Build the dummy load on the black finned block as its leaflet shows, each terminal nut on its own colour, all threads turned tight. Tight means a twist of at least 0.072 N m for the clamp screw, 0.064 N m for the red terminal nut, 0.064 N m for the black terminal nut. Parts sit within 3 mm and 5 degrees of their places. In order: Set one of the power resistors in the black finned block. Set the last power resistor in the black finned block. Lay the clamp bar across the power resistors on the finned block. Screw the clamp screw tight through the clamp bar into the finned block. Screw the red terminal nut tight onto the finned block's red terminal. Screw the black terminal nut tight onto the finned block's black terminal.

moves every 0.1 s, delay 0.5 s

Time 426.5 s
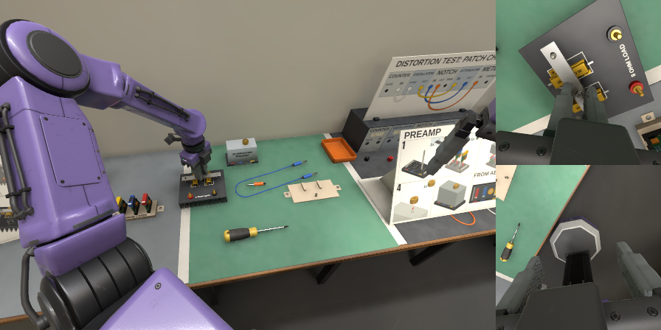C545 R586563303500600500582500442094e598520221 L459641375500600500470500404018e435527321 E536546

L500500500500433500500
L500500500500433500500
L500500500500433500500
L500500499500433500500
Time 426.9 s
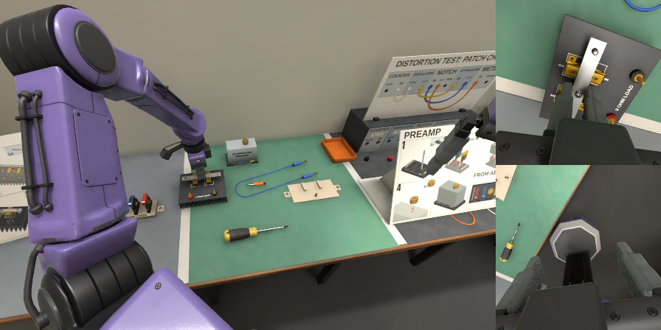C545 R586563303500600500582500442094e598520221 L460641375500600500560500420018e448523321 E536546

L500500500500433500500
L500500500500433500500
L500500500500433500500
L500500500500434500500
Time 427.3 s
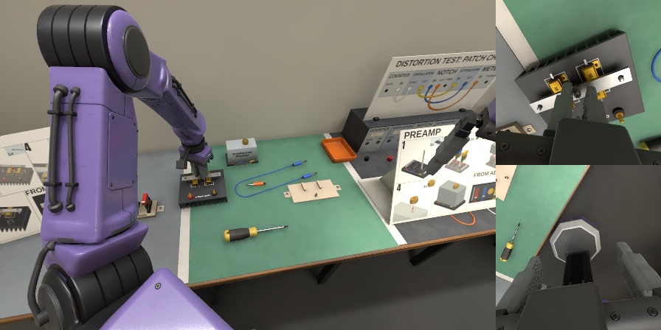C545 R586563303500600500582500442094e598520221 L459641375500600500598500480018e460522320 E536546

L500500500500433500500
L500500500500436500500
L500500500501448500500
L500500500501464500500
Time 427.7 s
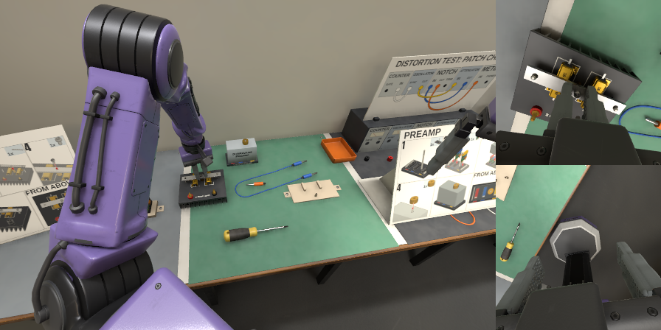C545 R586563303500600500582500442094e598520221 L460641375500600500574500568018e471524320 E536546

L500500499500481500500
L500500499500492500500
hold
hold
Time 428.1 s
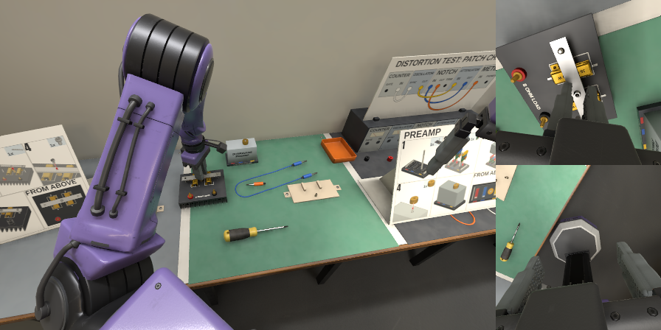C545 R586563303500600500582500442094e598520221 L460641375500600500515500599018e479527319 E536546

hold
L500499500500500500482
hold
hold
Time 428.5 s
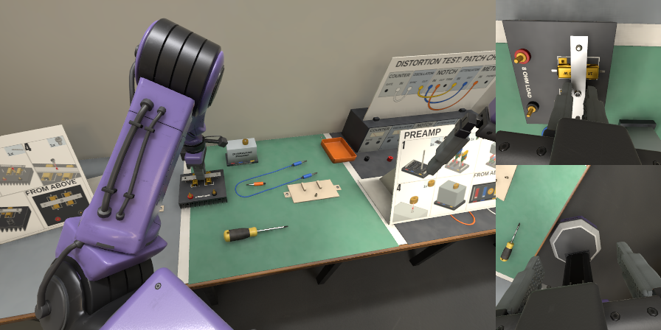C545 R586563303500600500582500442094e598520221 L460641375500600500498500600018e481527319 E536546

hold
L500500500500505500500
L500500500500513500500
L500500500500528500500
L500500500500545500500
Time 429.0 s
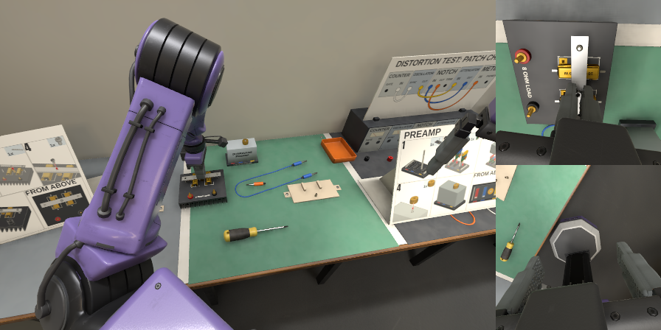C545 R586563303500600500582500442094e598520221 L460641375500600500498500600008e481527319 E536546

L500500500500559500500
L499500500499565499500
L499500500499567499500
L500500500499567500500
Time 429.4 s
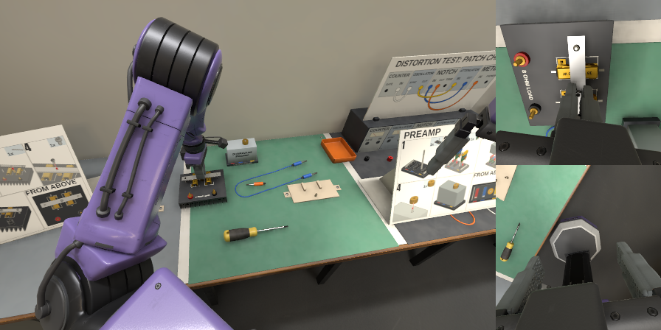C545 R586563303500600500582500442094e598520221 L460641375499600500519500598008e479527319 E536546

L500500500500567500500
L500500500500567500500
L500500501500567499500
L500500501500567499500
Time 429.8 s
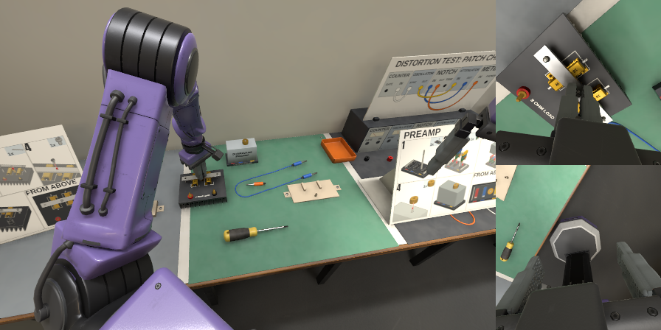C545 R586563303500600500582500442094e598520221 L459641375500600500577500563008e470524320 E536546

L500500501500567499500
L500500501500567500500
L500500501500567500500
L501500501500567500500
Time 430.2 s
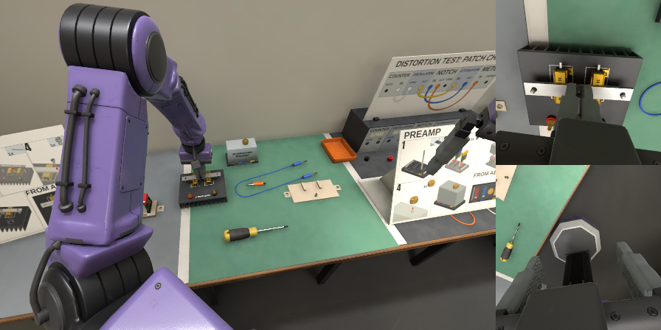C545 R586563303500600500582500442094e598520221 L459641375499600500599501485008e460522320 E536546

L501500500500567499500
L501500500499567499500
L501500500499567499500
L501500500500567500500
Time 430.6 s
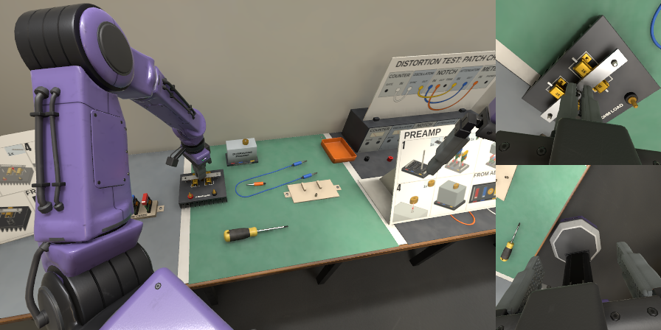C545 R586563303500600500582500442094e598520221 L459641375499600500555501417008e448523321 E536546

L501500500500567500500
L501500500500567499500
L501500500500567499500
L501500500500567499500
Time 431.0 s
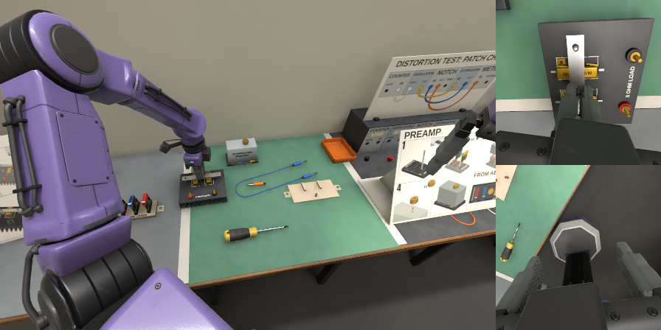C545 R586563303500600500582500442094e599520221 L459641375500600500475500403008e436527321 E536546

L501500499500567500500
L501500499500567500500e471528499
L501500499500559500500
L501500499499545499500
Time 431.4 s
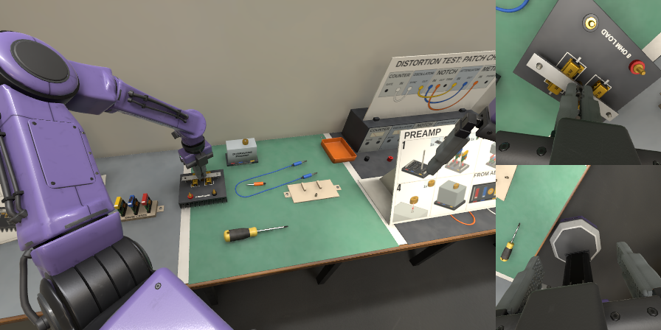C545 R586563303500600500582500442094e598520221 L459641375500600500412500453008e424533321 E536546

L501500500499527499500
L501500500500513499500
hold
hold
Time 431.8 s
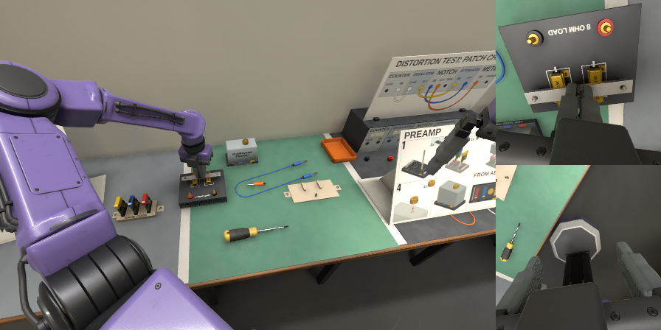C545 R586563303500600500582500442094e598520221 L459641375499600500405499532008e414542320 E536546

hold
L501500500500499500510
hold
hold
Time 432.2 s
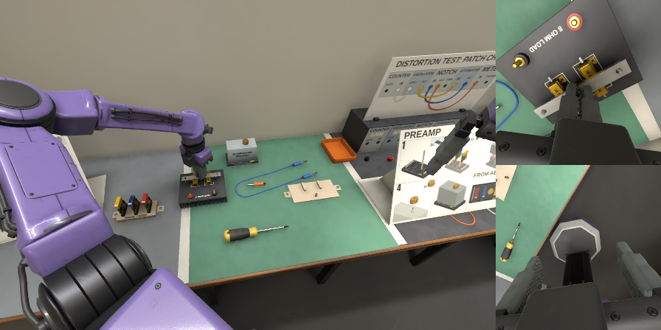C545 R586563303500600500582500442094e599520221 L460642375500600500416500555008e411545320 E536546

hold
L499500499500496500500
L499500499500488500500
L500500500500473500500
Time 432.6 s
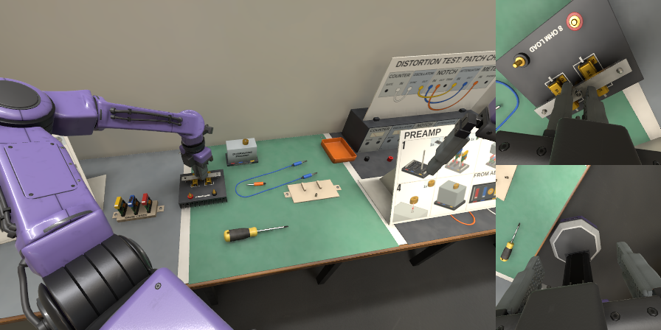C545 R586563303500600500582500442094e598520221 L460642375500600500416500554018e411545320 E536546

L500499500500455500500e516483501
L500499500500441500500
L500499500500434500500
L500500500500433500500
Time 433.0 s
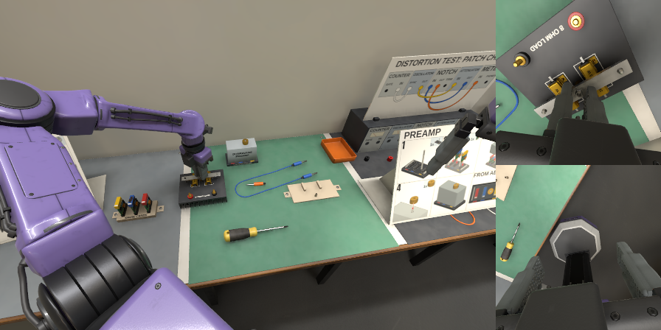C545 R586563303500600500582500442094e599520221 L460642375500600500413500550018e412544320 E536546

L500500500500433500500e530477501
L499500500500433500500
L499499500500433500500
L499499500500432500500
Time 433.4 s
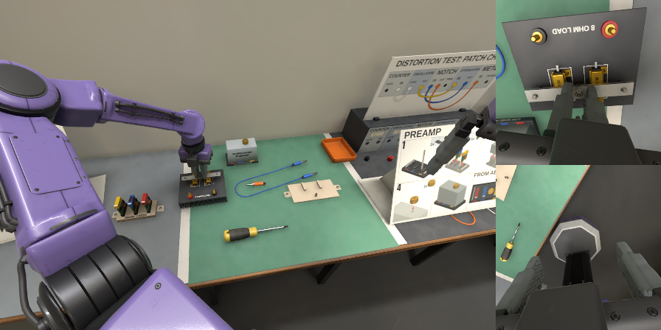C545 R586562303500600500582500442094e598520221 L459641375500600500401500488018e419537320 E536546

L500499500500433500500
L501500499500433500500
L500500500500433500500
L500500500500433500500
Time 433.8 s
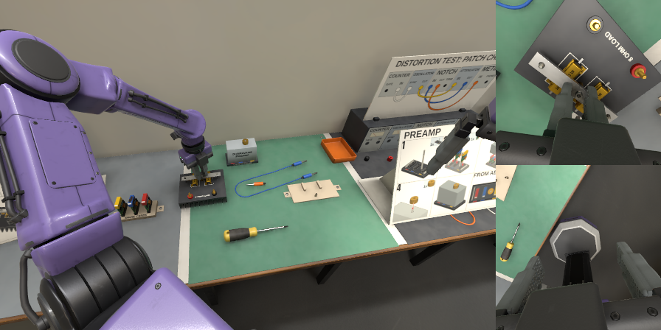C545 R586563303500600500582500442094e598520221 L459641375500600500451500413018e430529321 E536546

L499500500500433500500
L500499500500433500500
L500499500500433500500
L500499500500433500500
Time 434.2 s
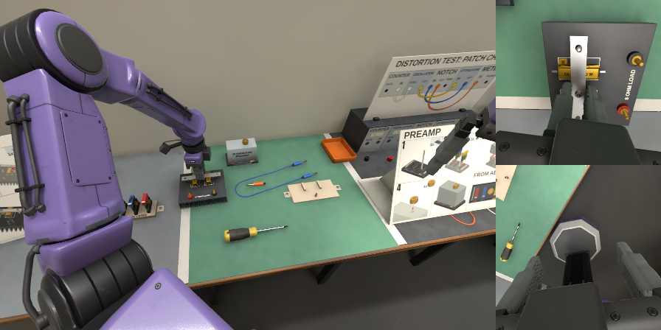C545 R586563303500600500582500442094e598520221 L459641375500600500522500402018e443524321 E536546

L501500499500433500500
L500500500500433500500
L500500499500433500500
L500500500500434500500
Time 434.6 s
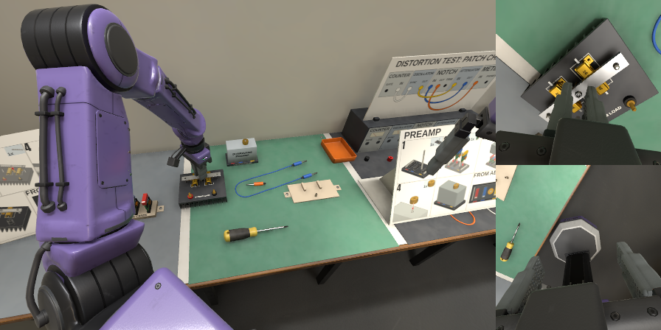C545 R586563303500600500582500442094e598520221 L459641375500600500587500451018e456522321 E536546

L500500500500434500500
L500500500500433500500
L500499500500433500500
L500500500501441500500
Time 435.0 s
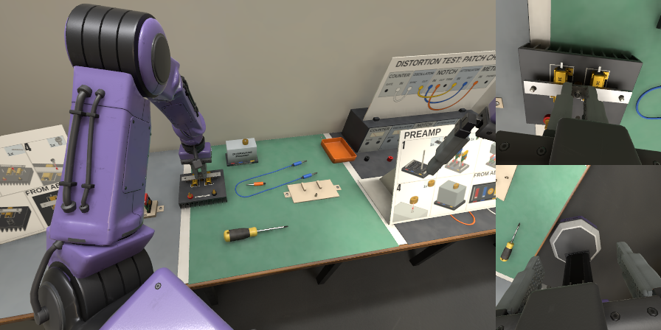C545 R586563303500600500582500442094e598520221 L459641375500600500595500532018e466523320 E536546

L500500499500455500500
L500500500500473500500
L500500500500487500500
hold
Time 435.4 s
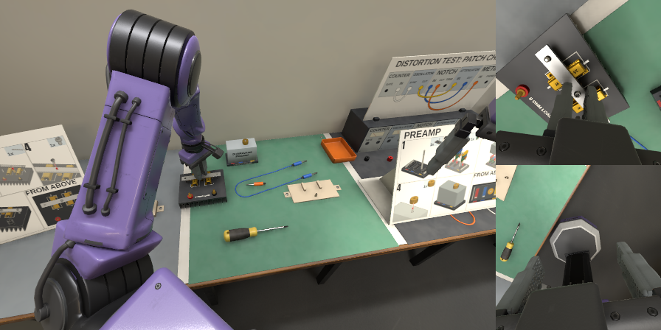C545 R586563303500600500582500442094e598520221 L459641375500600499531500595018e476526320 E536546

hold
hold
L500499500500501500482
hold
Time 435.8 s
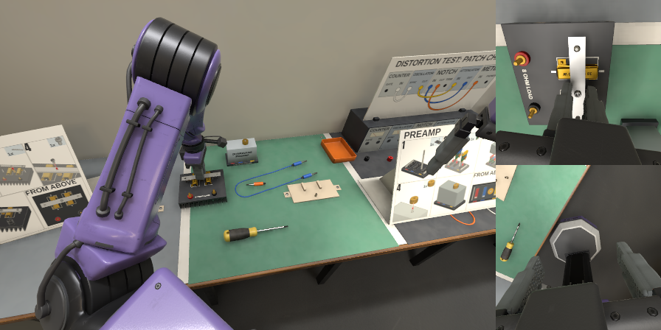C545 R586563303500600500582500442094e598520221 L459641375500600500498500600018e480527319 E536546

hold
hold
L500500500500501500500
L500500500500508500500
L500500500500518500500
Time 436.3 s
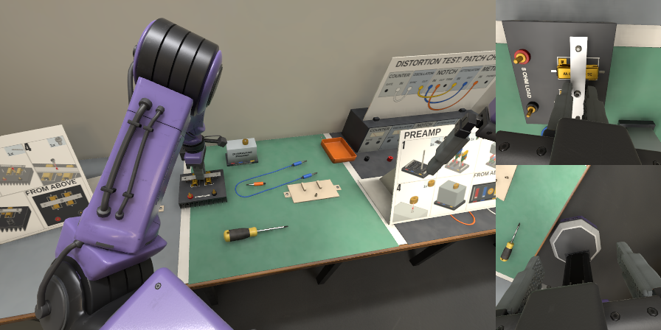C545 R586563303500600500582500442094e598520221 L459641375500600500498500600008e480527319 E536546

L500500500500537500500
L500500500500553500500
L500500500500564500500
L500500500500566499500
L500500500500567499500
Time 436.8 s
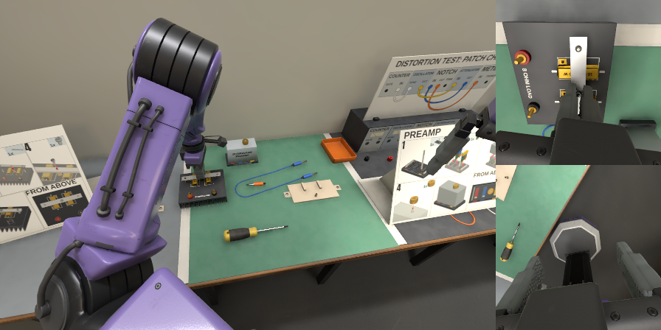C545 R586563303500600500582500442094e598520221 L459641375500600500504500600008e479527319 E536546

L500500500499567499500
L500500500500567500500
L500500499500567500500
L500500499500567499500
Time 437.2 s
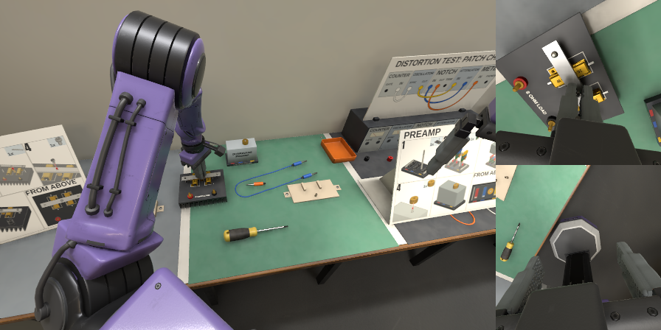C545 R586563303500600500582500442094e598520221 L459641375499600500571500571008e471524320 E536546

L500500499499567499500
L501500499499567500500
L501500499500567500500
L501500499500567500500
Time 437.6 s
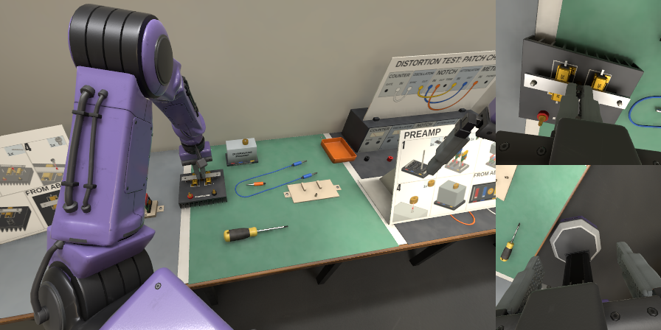C545 R586563303500600500582500442094e598520221 L459641375499600500600501506008e461522320 E536546

L501500499499567499500
L500500499499567500500
L501500499499567499500
L500500499500567499500
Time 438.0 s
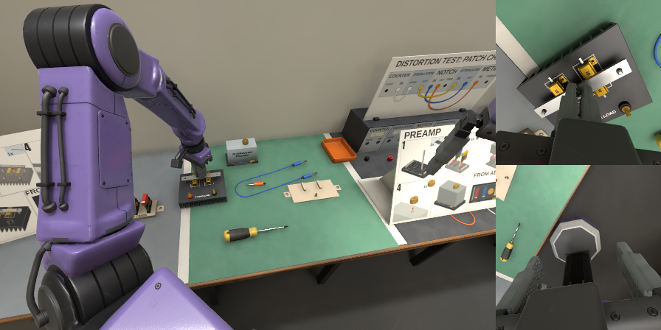C545 R586563303500600500582500442094e599520221 L459641375499600500564501423008e450523321 E536546

L501500499500567499500
L501500499500567499500
L501500499500567500500
L501500499500567500500
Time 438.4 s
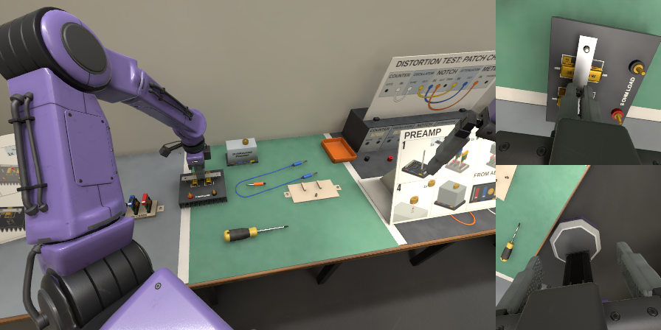C545 R586563303500600500582500442094e598520221 L459641375499600500496500400008e437526321 E536546

L501500499500567500500
L501500499499567499500
L500500500499564499500
L500500500499552499500e478523498
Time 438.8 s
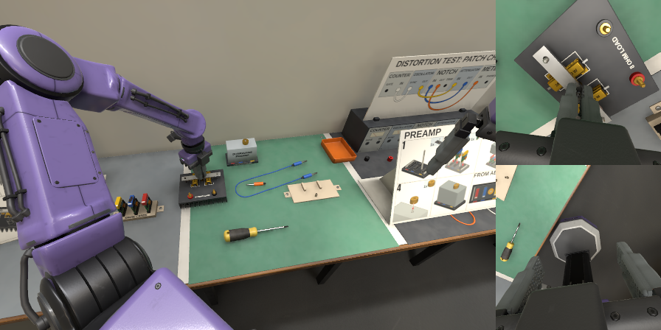C545 R586563303500600500582500442094e599520221 L459641375500600500417500445008e425532321 E536546

L500500500500536499500
L501500500500519500500
L501500500500508500500
hold
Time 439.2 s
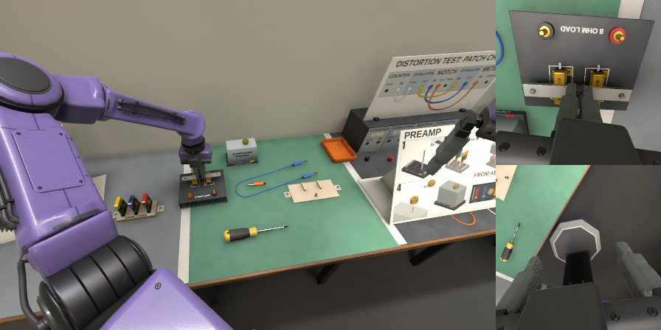C545 R586563303500600500582500442094e599520221 L459641375499600500401499514008e415541320 E536546

hold
L501500500500500500510
hold
hold
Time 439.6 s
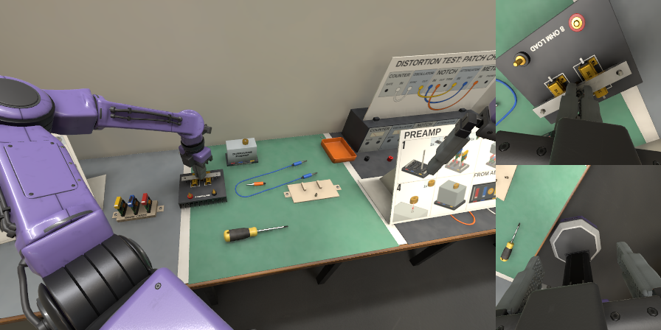C545 R586562303500600500582500442094e599520221 L459641375500600500416500554008e411545320 E536546

L500500499500499500500
L499500499500498500500
L499499499500491500500
L500499500500481500500e504494500
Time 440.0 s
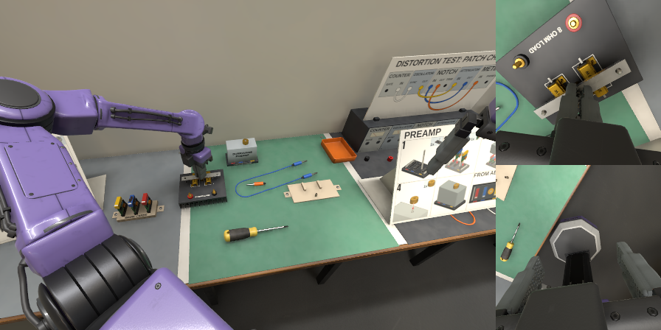C545 R586562303500600500582500442094e598520221 L459641375500600500416500555018e411545320 E536546

L500500500500463500500
L500500500500447500500
L500500500500437500500
L500499500500434500500e528474500
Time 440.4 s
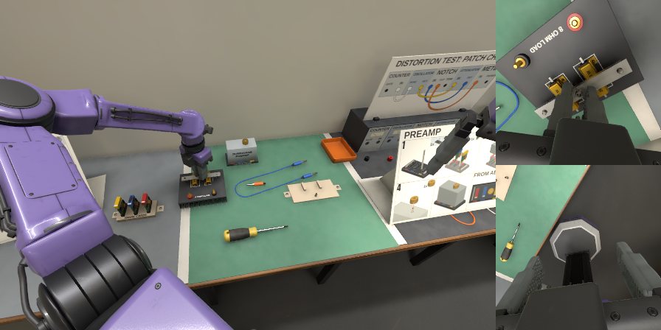C545 R586562303500600500582500442094e598520221 L459641375500600500415500552018e412544320 E536546

L500499500500433500500
L500500500500433500500
L500500500500433500500
L500500500500433500500e533482500
